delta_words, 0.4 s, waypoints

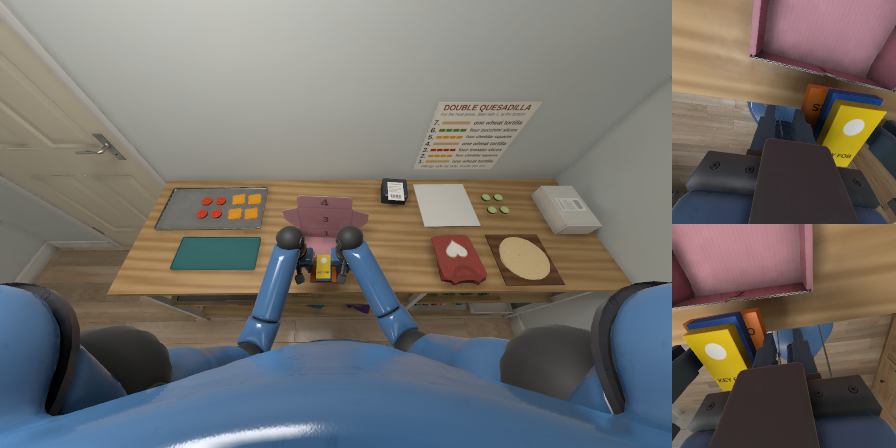R 26 778 309, -6 100 0, 100 6 0, 24. L -113 778 309, 7 100 0, 100 -7 0, 24. Base. Head 0 57. Camera 909, 0 84 54, 100 0 0

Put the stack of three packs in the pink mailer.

R up 1 tipleft 1 open 2 L right 6 up 1 tipright 1 open 2 B499496498
